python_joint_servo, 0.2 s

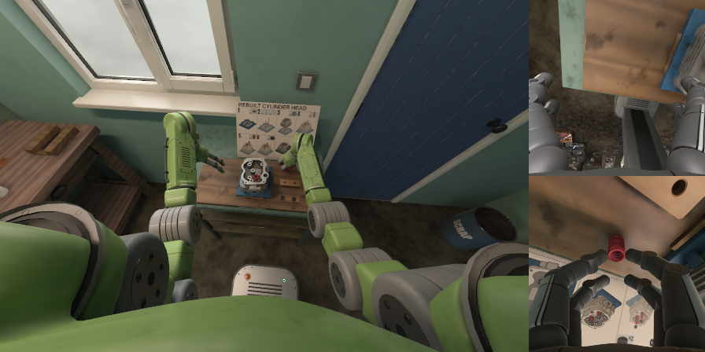R joints -11 18 29 46 159 91 43, 647 -63 62, 26 15 -95, -50 87 0, 19, tips 18 -18 146, 18 18 146, -18 17 146, -18 -18 146. L joints 14 -15 85 36 132 131 -143, 508 308 181, 3 1 -100, 16 -99 -1, 126, tips 19 83 142, 18 -82 141, -18 -82 142, -18 82 142. Torso joints 834. Base. Head 5 58. Camera 103 7 816, 53 5 -85, 9 -100 0
right.servo_j([-0.191, 0.321, 0.500, 0.804, 2.773, 1.587, 0.758])
right.gripper.move(0.019)
right.move_thumb(0.018, -0.018, 0.146)
right.move_index(0.018, 0.018, 0.146)
right.move_middle(-0.018, 0.017, 0.146)
right.move_ring(-0.018, -0.018, 0.146)
left.servo_j([0.251, -0.259, 1.478, 0.634, 2.305, 2.288, -2.499])
left.gripper.move(0.126)
left.move_thumb(0.019, 0.083, 0.142)
left.move_index(0.018, -0.082, 0.141)
left.move_middle(-0.018, -0.082, 0.142)
left.move_ring(-0.018, 0.082, 0.142)
torso.move(0.834)
base.move(0.000, 0.000, 0.000)
head.move(0.089, 1.012)

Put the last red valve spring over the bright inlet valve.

right.servo_j([-0.194, 0.319, 0.507, 0.808, 2.768, 1.597, 0.758])
right.gripper.move(0.003)
right.move_thumb(0.018, -0.014, 0.145)
right.move_index(0.018, 0.012, 0.144)
right.move_middle(-0.018, 0.011, 0.144)
right.move_ring(-0.018, -0.012, 0.144)
left.move_thumb(0.018, 0.082, 0.142)
left.move_index(0.018, -0.082, 0.142)
left.move_middle(-0.018, -0.083, 0.141)
left.move_ring(-0.018, 0.083, 0.142)
head.move(0.090, 1.012)
